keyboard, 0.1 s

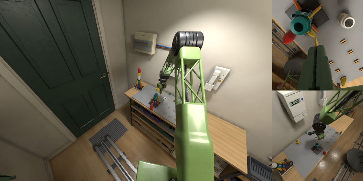R 294 706 833, 0 100 0, 90 0 44, 2. Base. Camera 931, 0 63 78, 100 0 0

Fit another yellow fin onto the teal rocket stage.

> a17 r4 w11 q5 x2
